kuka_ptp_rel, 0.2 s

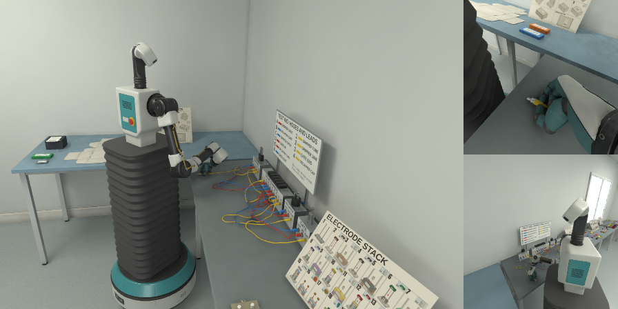R joints -7 18 110 61 -93 -38, 292 -168 -4, -35 22 -91, 52 85 0, 0, tips 18 35 106, 19 54 108, 7 44 65, -10 41 57, -21 41 52. Torso joints 419. Base. Camera -987 -1387 846, 74 56 -37, 62 -78 4

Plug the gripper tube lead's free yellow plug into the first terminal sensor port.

PTP_REL {A1 -0.10, A2 0.53, A3 1.35, A4 0.55, A5 -0.42, A6 1.19}
SET_middle({middle_x 0.0, middle_y 0.2, middle_z -1.2})
